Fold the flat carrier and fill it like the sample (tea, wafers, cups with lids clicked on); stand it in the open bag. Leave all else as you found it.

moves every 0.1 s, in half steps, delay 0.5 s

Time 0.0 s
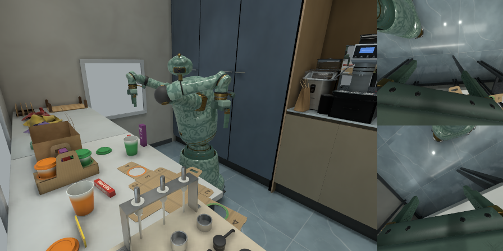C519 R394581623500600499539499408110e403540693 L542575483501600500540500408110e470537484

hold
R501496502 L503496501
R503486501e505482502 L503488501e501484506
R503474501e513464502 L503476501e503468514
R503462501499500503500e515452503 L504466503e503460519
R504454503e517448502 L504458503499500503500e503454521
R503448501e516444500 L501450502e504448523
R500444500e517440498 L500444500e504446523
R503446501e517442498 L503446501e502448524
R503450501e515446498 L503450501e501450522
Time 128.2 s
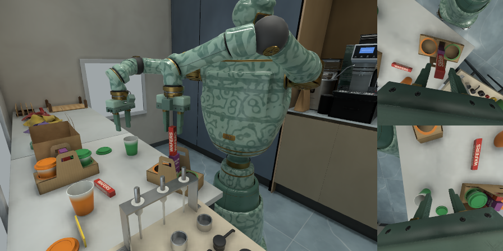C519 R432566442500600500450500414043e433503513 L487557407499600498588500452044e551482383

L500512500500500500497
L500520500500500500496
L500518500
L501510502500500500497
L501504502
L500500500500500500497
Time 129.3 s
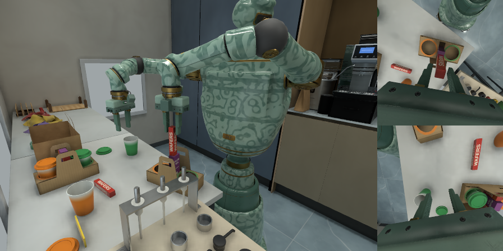C519 R432566442500600500450500414043e433503513 L487558407500600500588500452034e551484383

L502498499500500500497
hold
L500500500500500500497
hold
L501500502500500500497
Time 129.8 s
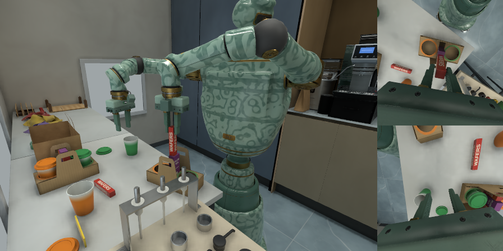C519 R432566442500600500450500414043e433503513 L487558407500600500588500452028e551484383

hold
L502498499
hold
hold
hold
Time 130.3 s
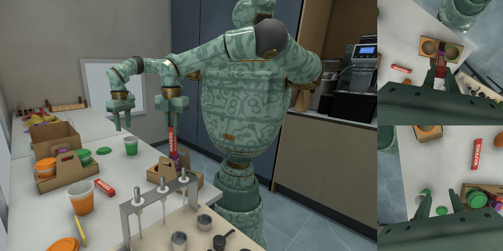C519 R432566442500600500450500414043e433503513 L487558407500600500588500452021e551484383

L499494498
L496490493
L490492482
L488498475
L487500473
L489500476
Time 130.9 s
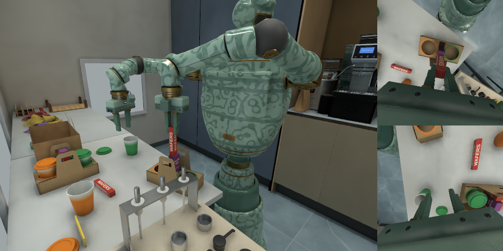C519 R432566442500600500450500414043e433503513 L487558407500600500588500452020e551484383

hold
L499498498
hold
hold
hold
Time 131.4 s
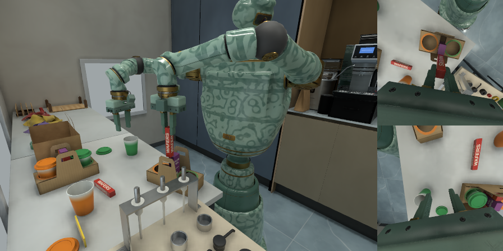C519 R432566442500600500450500414043e433503513 L484557401500600500588500452020e551485382

L501508502
L501520502
L501532502
L501540502
L502550504
L502556504
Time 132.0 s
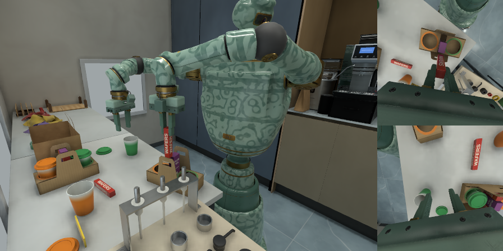C519 R432566442500600500450500414043e433503513 L483557400500600500588500452020e550486382

L503552501
L501542502
L501530502
L501522502
L500516500
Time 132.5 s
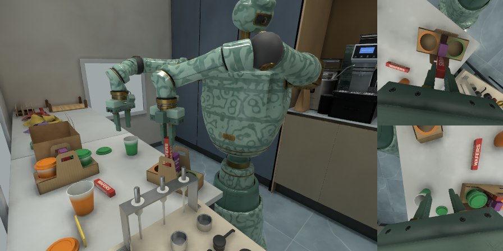C519 R432566442500600500450500414043e433503513 L483568401501600500588499452020e549491382

L500514500
hold
hold
hold
hold
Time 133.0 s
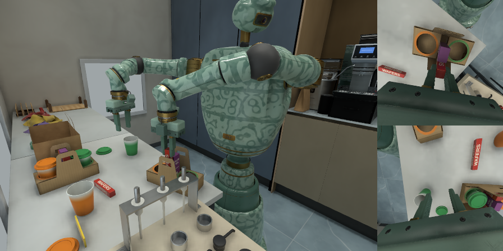C519 R432566442500600500450500414043e433503513 L484578401501600500588499452020e548498382

hold
hold
L503498501
hold
L502500499
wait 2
L501508502
L501520502
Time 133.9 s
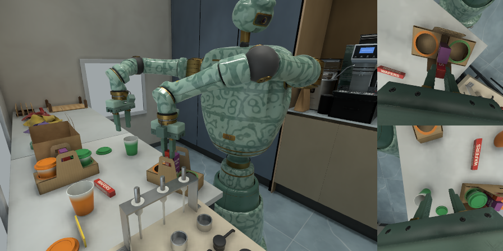C519 R432566442500600500450500414043e433503513 L484579401501600500588499452020e548499382

L500530500
L500536500
L501530502501502502500
L501520502
L502512499500500500500
L501510502
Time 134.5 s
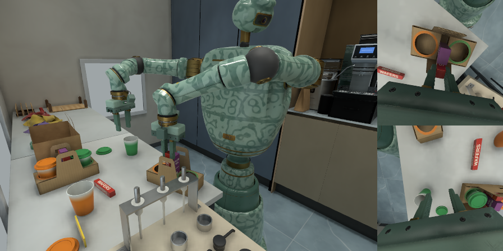C519 R432566442500600500450500414043e433503513 L484582401501600500588499452020e547501382

L501506502
hold
hold
hold
L500502500
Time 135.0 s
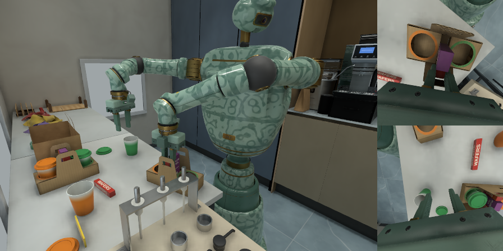C519 R432566442500600500450500414043e433503513 L484589400501600500588500452020e547506382

L500506500
L500508500
L500498500
hold
hold
L503500501
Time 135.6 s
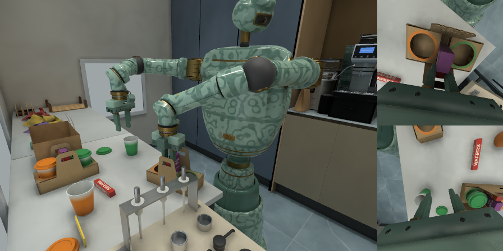C519 R432566442500600500450500414043e433503513 L484590401501600500588500452020e547506382

hold
hold
L500498500500500500515
hold
hold
